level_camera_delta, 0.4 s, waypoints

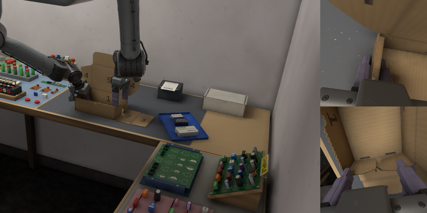R -130 654 1437, 0 100 -1, 35 1 94, 88. L -314 712 1539, 17 84 51, 94 2 -35, 17. Base. Camera 736, 4 42 91, 100 -9 0

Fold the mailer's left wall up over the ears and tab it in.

R518481500501503500501 L496498505505500498483 B500500500
